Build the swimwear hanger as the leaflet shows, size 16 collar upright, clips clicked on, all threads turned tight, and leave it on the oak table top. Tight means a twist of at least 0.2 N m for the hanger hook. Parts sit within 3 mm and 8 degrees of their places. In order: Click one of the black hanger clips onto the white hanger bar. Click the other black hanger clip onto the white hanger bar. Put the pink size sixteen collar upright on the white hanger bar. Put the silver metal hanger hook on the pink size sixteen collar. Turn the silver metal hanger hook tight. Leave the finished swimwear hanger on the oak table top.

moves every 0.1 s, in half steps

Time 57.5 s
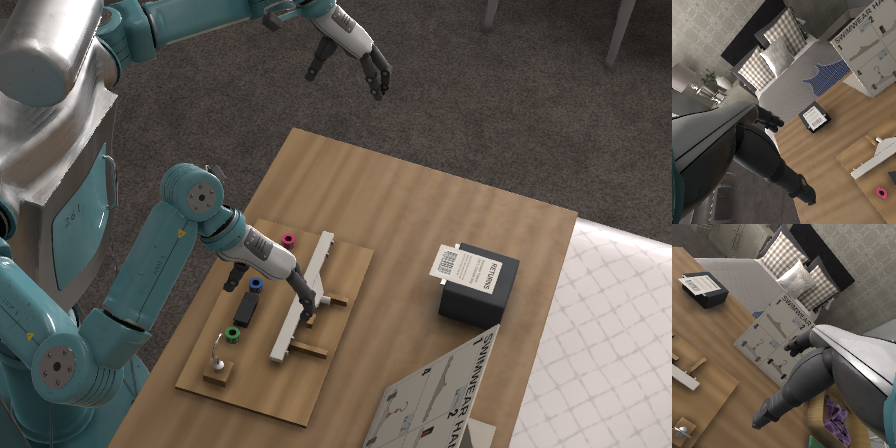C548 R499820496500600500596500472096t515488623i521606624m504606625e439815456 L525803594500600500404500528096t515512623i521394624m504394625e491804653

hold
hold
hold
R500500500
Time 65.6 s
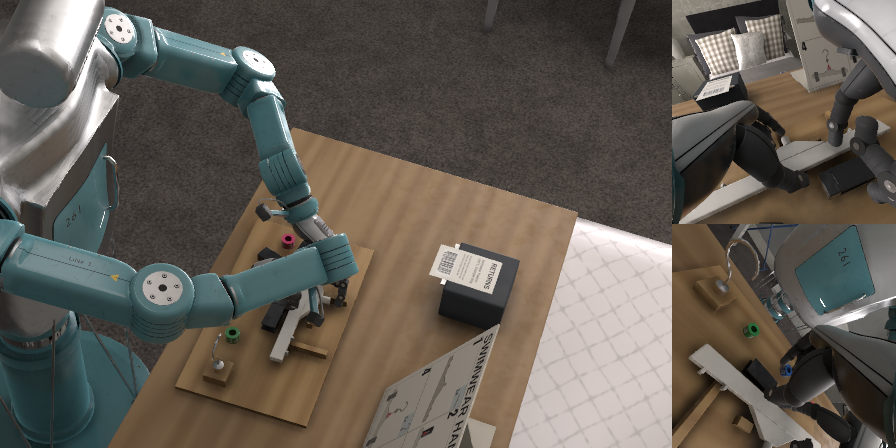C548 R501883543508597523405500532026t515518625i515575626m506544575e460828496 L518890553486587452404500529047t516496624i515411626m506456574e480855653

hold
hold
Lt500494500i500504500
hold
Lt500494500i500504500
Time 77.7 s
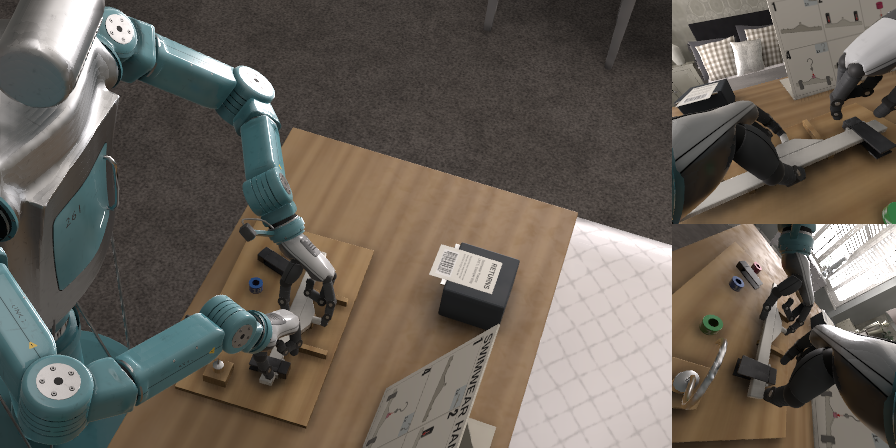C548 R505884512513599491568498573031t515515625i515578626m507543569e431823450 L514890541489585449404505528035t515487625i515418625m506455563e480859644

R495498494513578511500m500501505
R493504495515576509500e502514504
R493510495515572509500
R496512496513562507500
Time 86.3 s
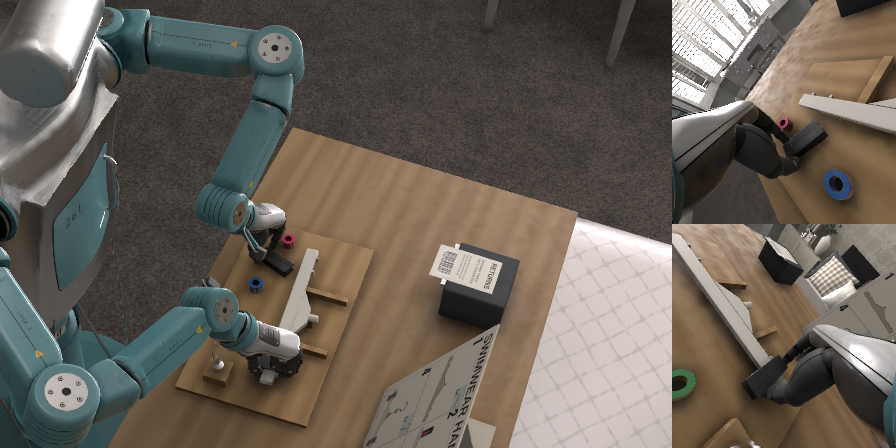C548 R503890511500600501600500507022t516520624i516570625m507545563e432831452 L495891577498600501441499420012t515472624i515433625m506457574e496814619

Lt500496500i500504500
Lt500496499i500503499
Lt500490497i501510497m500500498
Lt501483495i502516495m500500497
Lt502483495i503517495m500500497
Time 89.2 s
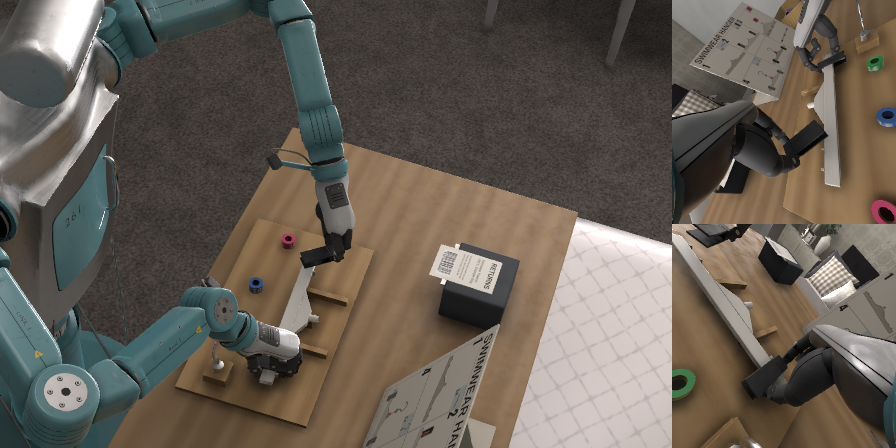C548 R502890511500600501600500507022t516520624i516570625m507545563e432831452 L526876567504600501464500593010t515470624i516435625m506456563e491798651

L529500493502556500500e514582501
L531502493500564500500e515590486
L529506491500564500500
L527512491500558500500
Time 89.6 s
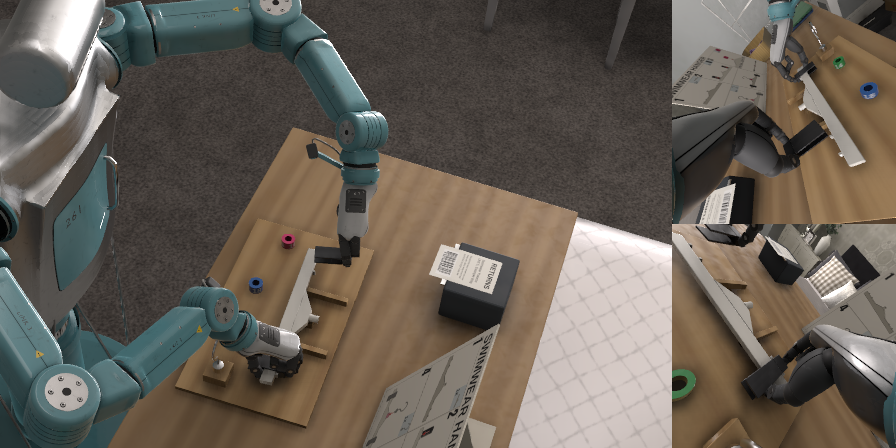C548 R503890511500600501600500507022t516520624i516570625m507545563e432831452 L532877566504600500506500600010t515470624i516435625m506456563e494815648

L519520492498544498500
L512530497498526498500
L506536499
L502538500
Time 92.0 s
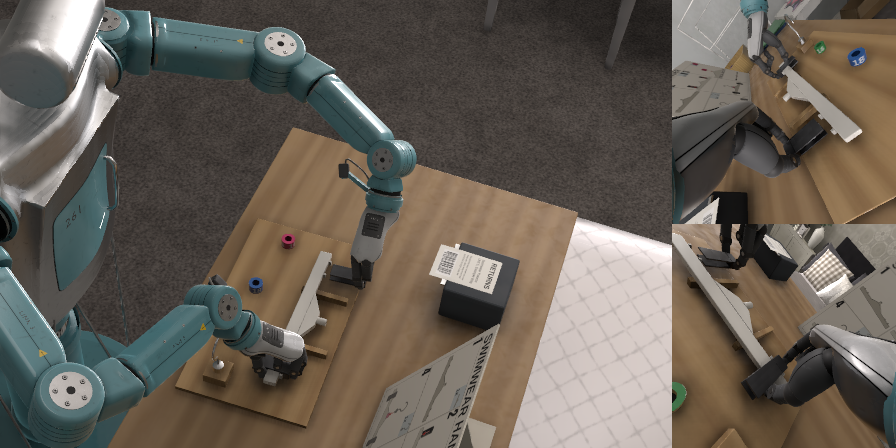C548 R504890511500600501600500501022t516520624i516570625m507545563e433832453 L539888563504600498525501597010t517470624i516435625m506455563e496827633

L496502502498510500500
L492502503498508500500
L488500503500504500500
L486500505e499492514
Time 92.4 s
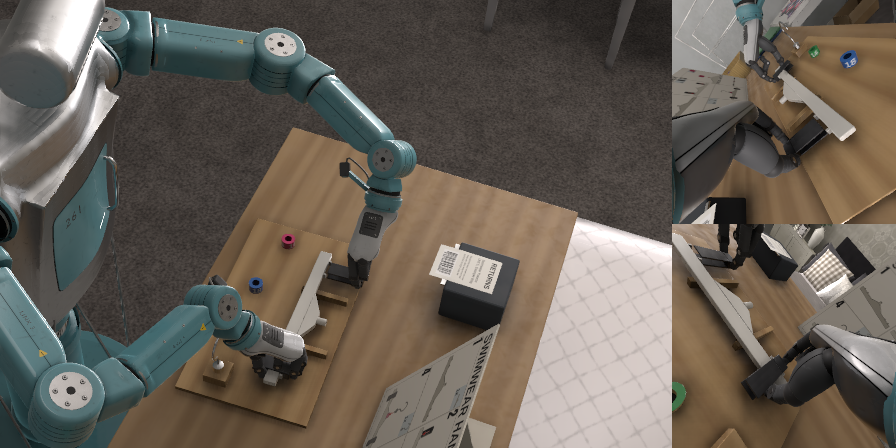C548 R504890511500600501600500501022t516520624i516570625m507545563e433832453 L538889564504600497530502595010t517470624i516435625m506455563e495827634

L486500503e499490514
L488500503
L490500503
Lt500483495i502518494
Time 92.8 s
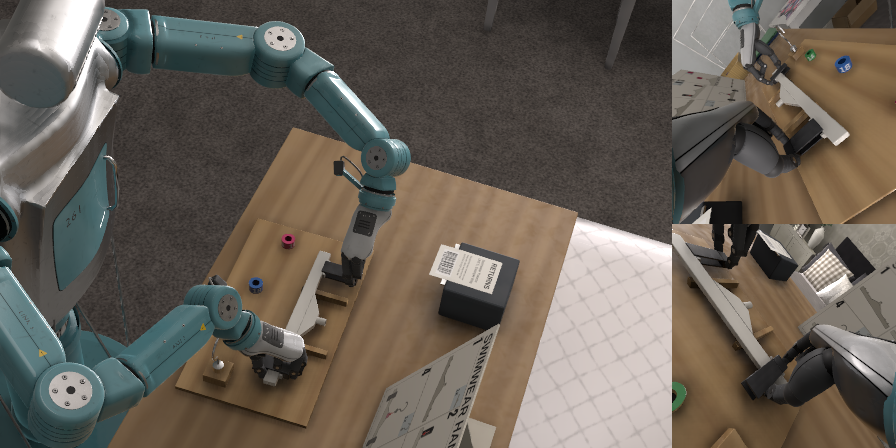C548 R504890511500600501600500501022t516520624i516570625m507545563e433832453 L535889564504600497530501595010t517470624i516435625m506455563e495826637

hold
hold
L502500500
L504500500
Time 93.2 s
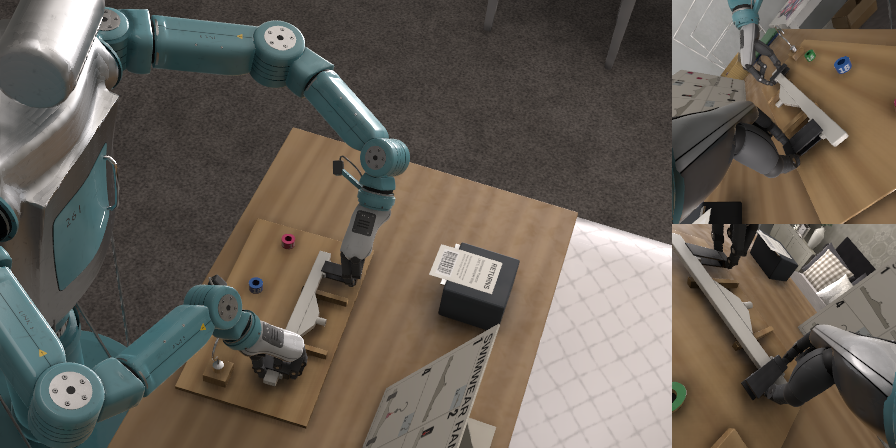C548 R504890511500600501600500501022t516520624i516570625m507545563e433832453 L535889565504600497530501595010t516470624i515435625m506455563e495826637

L508498499
L510498497498500498500
L510500497
L510500497
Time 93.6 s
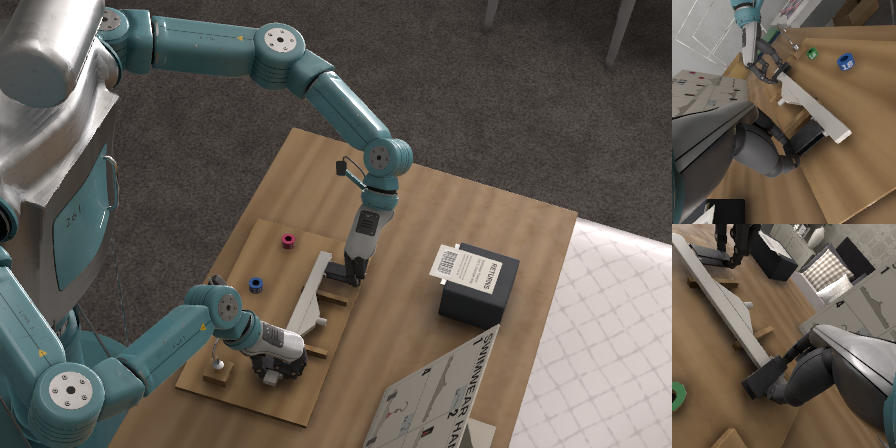C548 R504890511500600501600500501022t516520624i516570625m507545563e433832453 L537888564505600496530502595010t516470624i515435625m506455563e495826636

L508498497
L506498499
hold
hold
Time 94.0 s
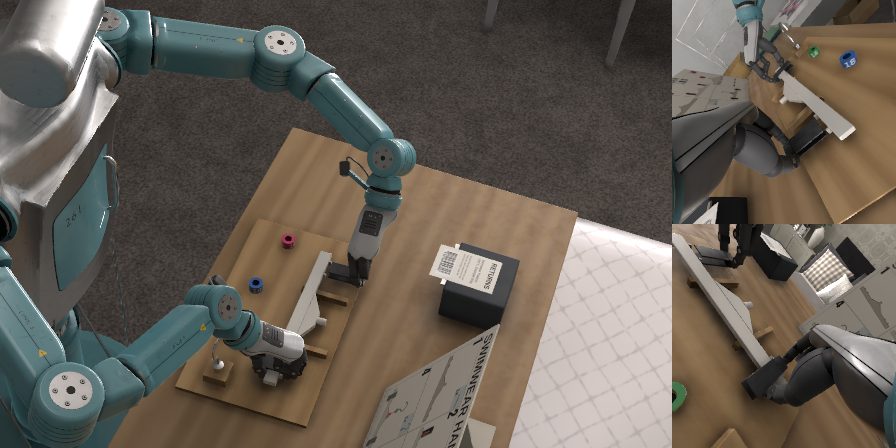C548 R504890511500600501600500501022t516520624i516570625m507545563e433832453 L538888564505600496530502595010t516470624i515435625m506455563e495827634

hold
L502500498502498502500
L502498496504498504500
L498498496
L492500501
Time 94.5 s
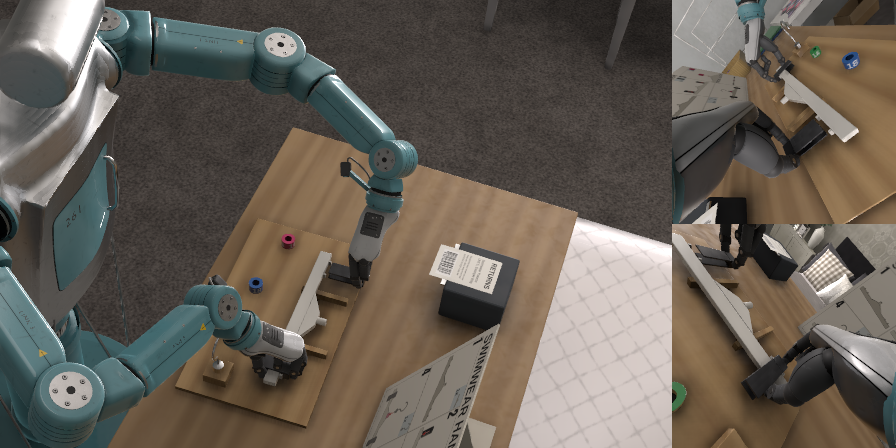C548 R504890511500600501600500501022t516520624i516570625m507545563e433832453 L538888563503600498529501596010t516470624i515435625m506455563e496826633

L488500505
L486500505
L488500503
L492500503
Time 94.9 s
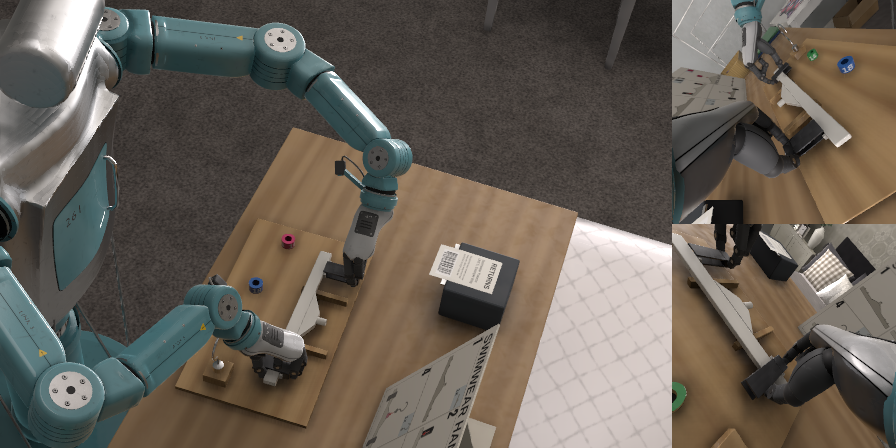C548 R504890511500600501600500501022t516520624i516570625m507545563e433832453 L536888564503600498529501596010t516470624i515435625m506455563e495826636

hold
L498500500
hold
hold
L494500503
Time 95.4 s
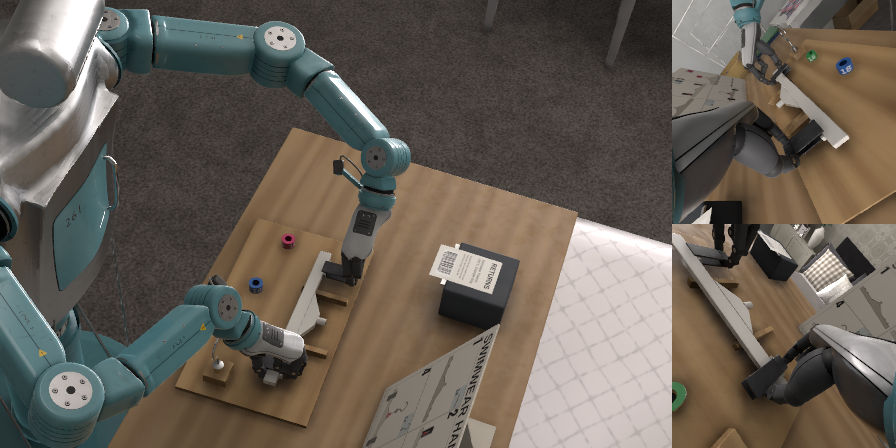C548 R504890511500600501600500501022t516520624i516570625m507545563e433832453 L535888564503600498529501596010t516470624i515435625m506455563e495826637

L486500503500500502500
L479500506
L475500509
L473502509500500502500
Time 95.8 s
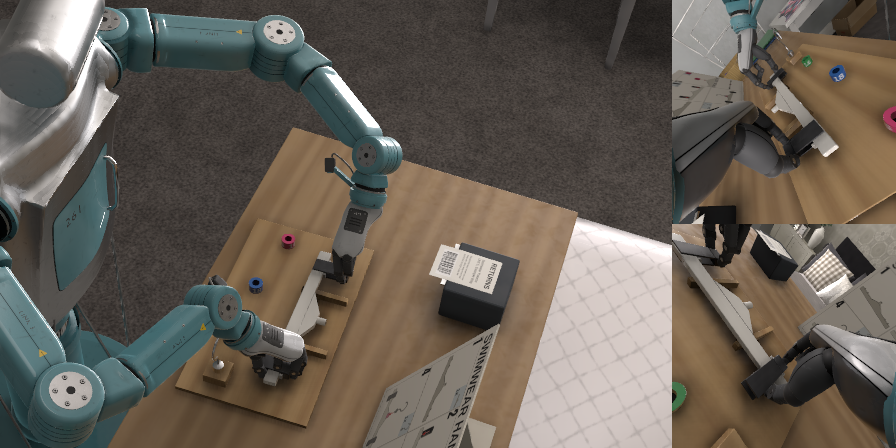C548 R504890511500600501600500501022t516520624i516570625m507545563e433832453 L531888565502600498529501596010t516470624i515435625m506455563e495826641

L473502511e496492524
L475502509
L479500506
L483500506500500502500
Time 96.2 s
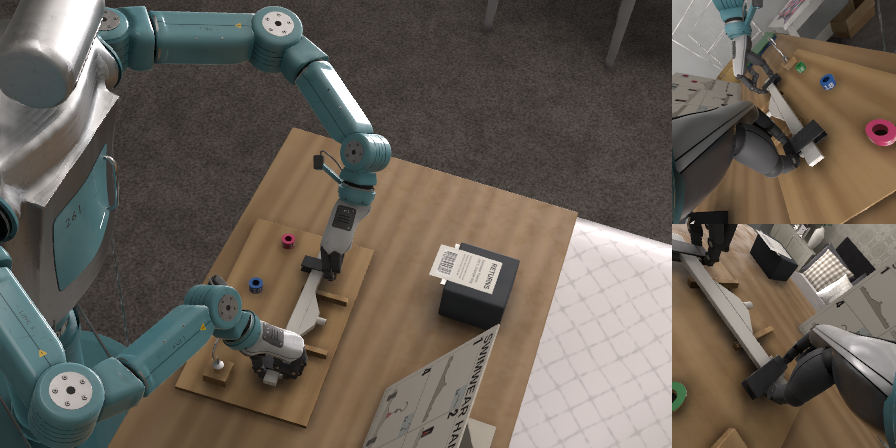C548 R504890511500600501600500501022t516520624i516570625m507545563e433832453 L526889567502600498529501596010t516470624i515435625m506455563e494824645

L486500505
L490500503
L492500501
L496500500
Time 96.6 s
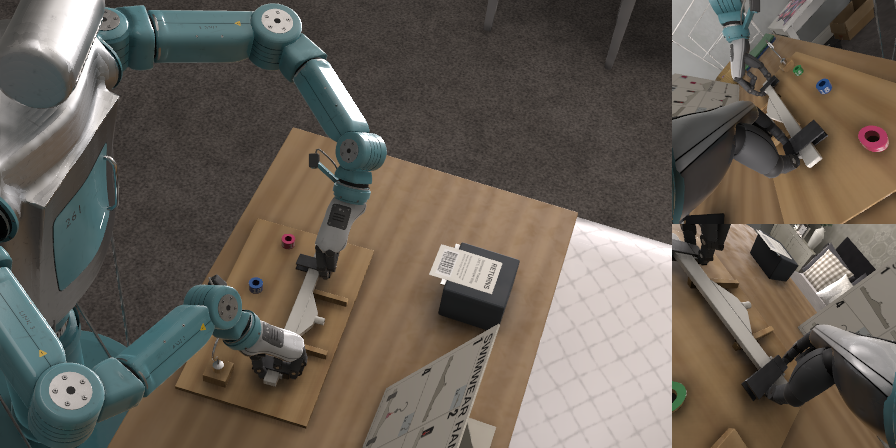C548 R504890511500600501600500501022t515520624i516570625m507545563e433832453 L524889568501600499529501596010t515470624i515435625m506455563e493824647

hold
hold
Rt504520495i501482495 Lt500491498i502509498
L500498500t499500500i500501500
L500492500t500501500i500499500
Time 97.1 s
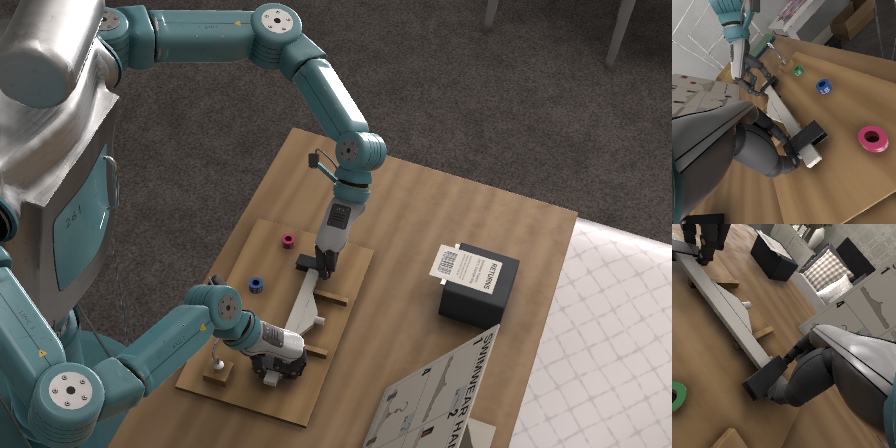C548 R504890511500600501600500501021t515521624i515570625m507545563e433832453 L523888568501600499529501596012t515471624i515434626m506455563e493824647

L500484500500498500500t500501500i499499500
L498476502500488500500t501502500i500498500
L496472504500474500500t501502500i500498500
L497480506500452500500t501509500i501492500m500502503e490464537
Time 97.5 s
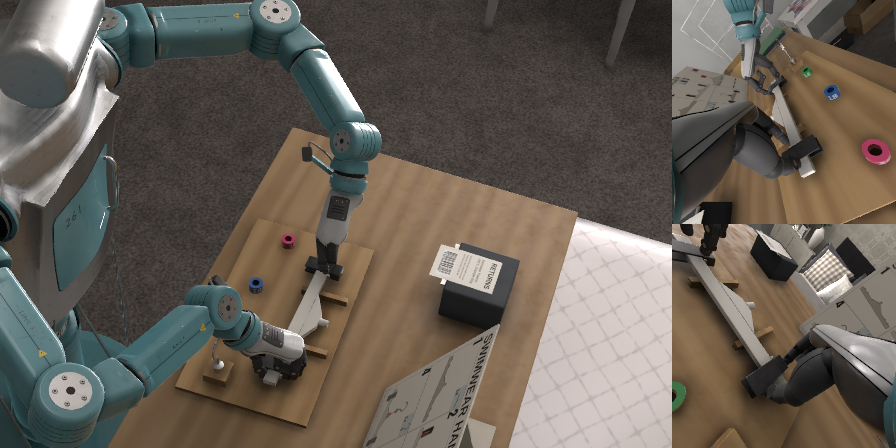C548 R504890511500600501600500501021t517521624i514570625m507545563e433832453 L523883569501600499516501599016t516474624i515431626m506455563e493821650

L497488506500436500500t500514500i500487500m500501506e488454537
L495494507498432500500t499513500m500500506e489452529
L495498507498436502500m500500506
L495502507498438502500m500500505e493476513
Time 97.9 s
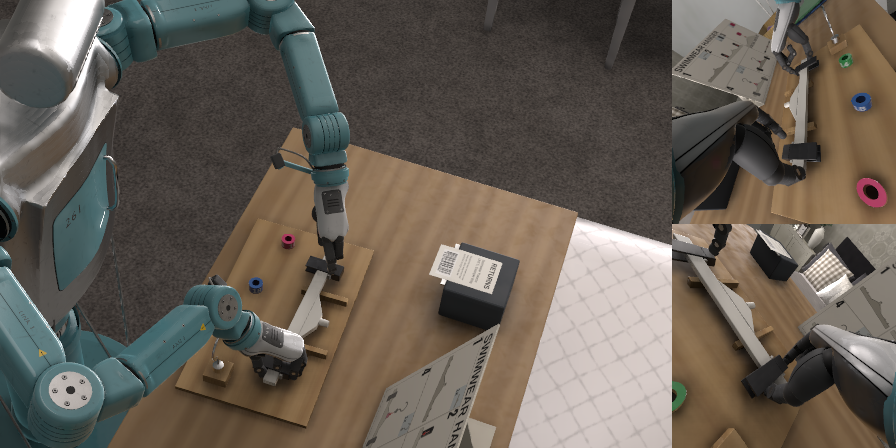C548 R504890511500600501600500501021t517521624i514570625m507545563e433832453 L522883570501600499469501595035t515488625i515419626m506456571e490812656

Rt501519496 L494504505500436502500t500501500m500501504e494512517
L494508505498434502500
L499512506498434500500
L501512506498440498500
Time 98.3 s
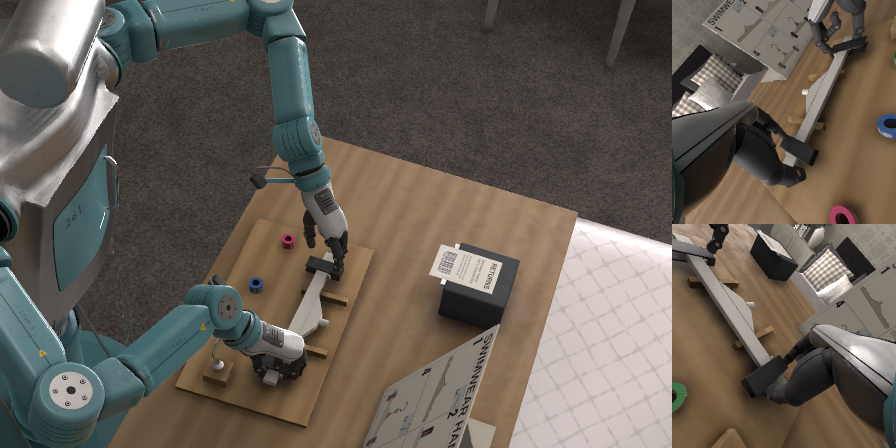C548 R504890511500600501600500501022t517521624i514570625m507545563e433832453 L521885571501600499430501572035t515488625i515419626m506457574e490815658

L500520502500458498500
L500526502500478500500
L500524500
Rt500519495 L498526504
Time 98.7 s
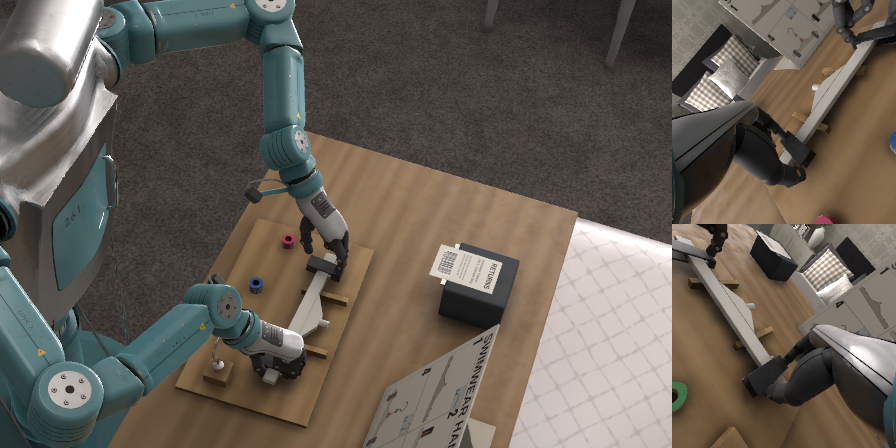C548 R504890511500600501600500501021t517521624i514570625m507545563e433831453 L521887571503600497421504561035t515488625i515419625m506457574e490819657

L498526504i500499500
R502504500500500500500
Li501498500
hold
Li501500501
Rt500517497i504480495 Lt500495500i500505501
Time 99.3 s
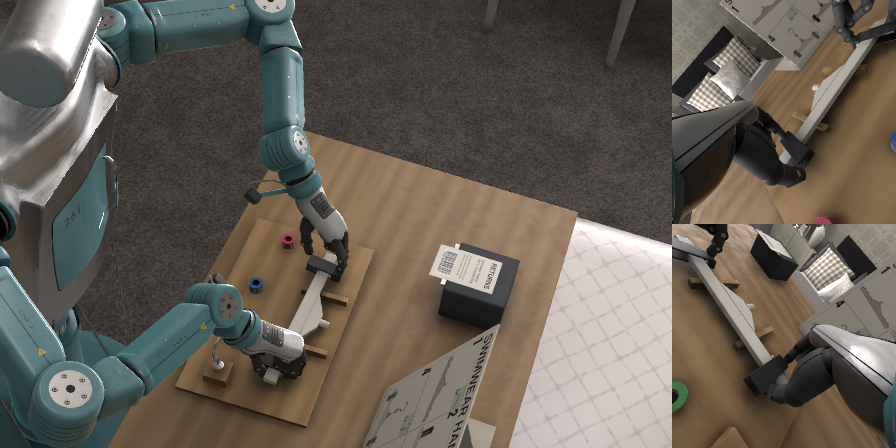C548 R504890511499600501600501500021t516522624i514571626m507545563e433831454 L522887571504600497421505561035t515488625i515419625m506457574e490820657

hold
Li500505500
R502504500 Lt500501500i500505500
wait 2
Li501505500
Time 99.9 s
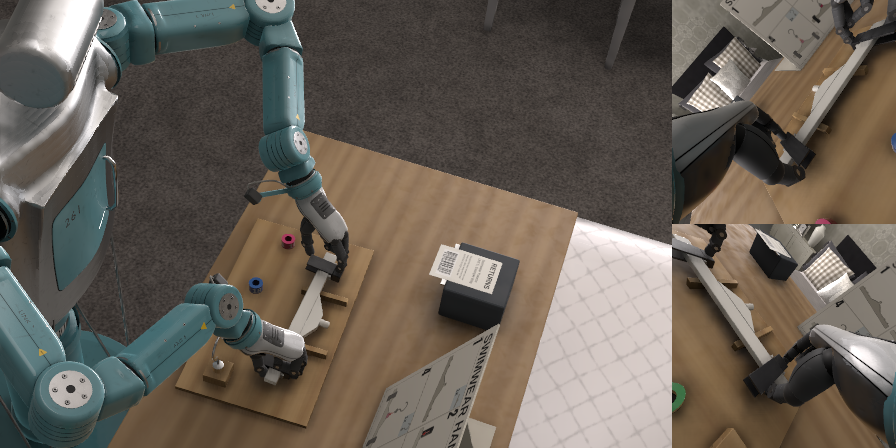C548 R504890510500600501600500500021t516522624i516572626m507545563e433831454 L522887571504600497421505561033t514487625i515421625m506457574e490820657

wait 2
Lt501495499i501505500
Rt499517496 Lt502484498i502516498m500500498
Lt502474495i503525495m500500497
Lt503473494i504528493m500500497
Lt504477494i503526493m500500497
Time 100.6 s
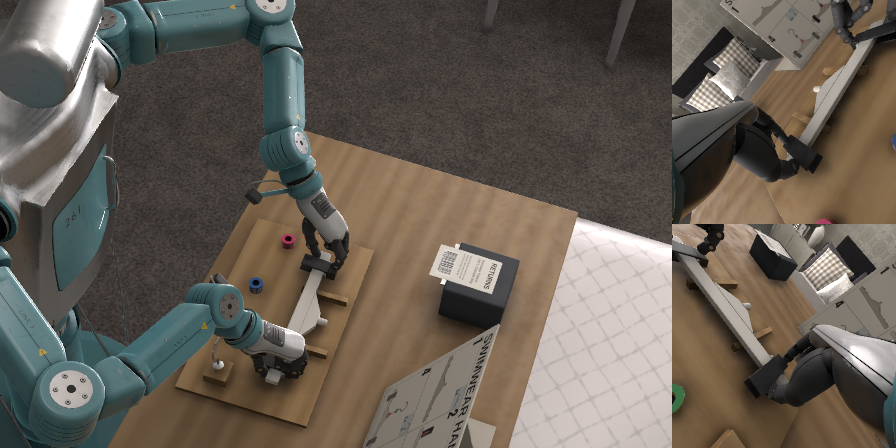C548 R504889511500600501600500500021t515523624i516572626m507545563e434831454 L522887571504600497421505561013t513474623i516434623m506457571e490820657

Lt504479494i502520494m500500497
Lt503483495i501513497m500500497
Lt503482494m500500497
Lm500500497
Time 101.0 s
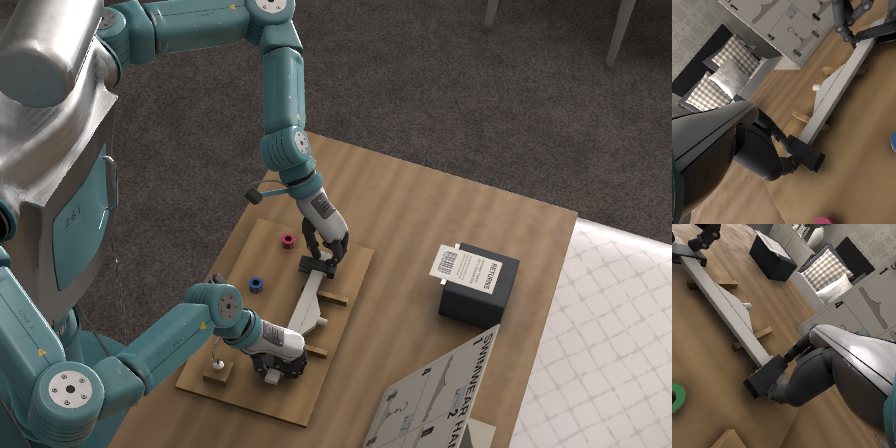C548 R504889511500600501600500500021t515522624i516572626m507545563e433831454 L522887571503600497420504560006t515471623i517442621m507457567e490820657

hold
L496520502502500504500t503488496m500499498
Lt504492497m500499498
Li501505498
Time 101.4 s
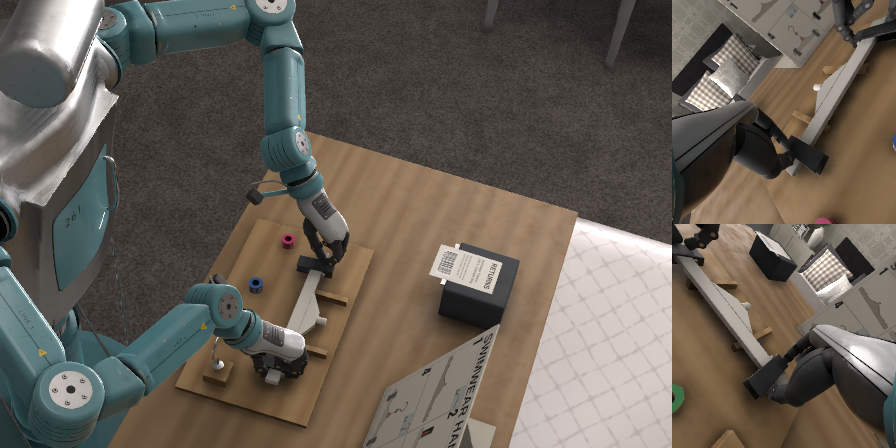C548 R505889511501600501600499500021t515522624i516572626m507545563e433831453 L522887571503600498420504560000t513462620i517447620m507456564e490820657

Lm500499499
Li501504499m500499499
Lt504498500i500499502
Rt502516496 Lt503503502i499495503m500500501
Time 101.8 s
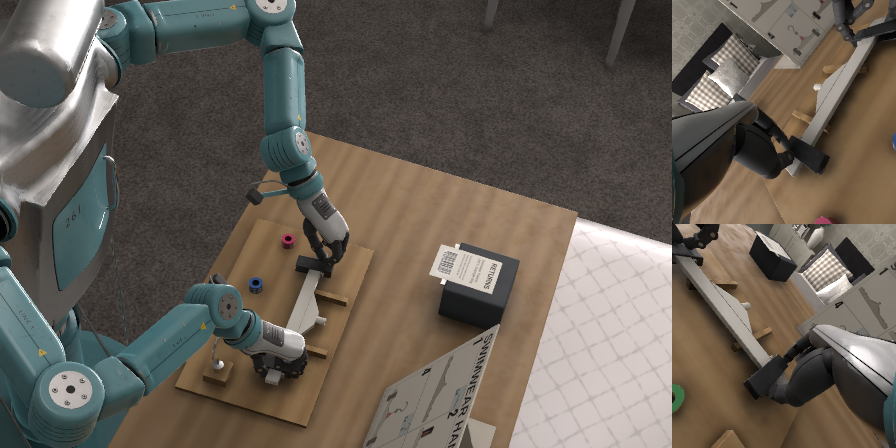C548 R505889511501600501600499500021t515522624i516572626m507545563e433831453 L522888571503600498420503560000t513461620i518448620m507455563e490820657

Lt502509503i498490504m500501502
Lt502513503i498485505m500501504
Lm500501504
hold
